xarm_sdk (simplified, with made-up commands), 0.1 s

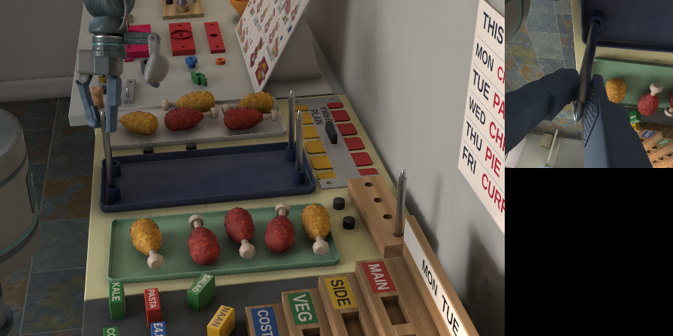R 325 -131 173, -21 -39 -89, 87 -48 0, 13. Camera 77 -1534 912, 31 80 -52, 93 -38 -2
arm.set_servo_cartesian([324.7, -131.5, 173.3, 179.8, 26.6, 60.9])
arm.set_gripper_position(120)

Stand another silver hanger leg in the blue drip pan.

arm.set_servo_cartesian([327.5, -130.5, 166.3, 179.8, 26.6, 60.9])
arm.set_gripper_position(0)
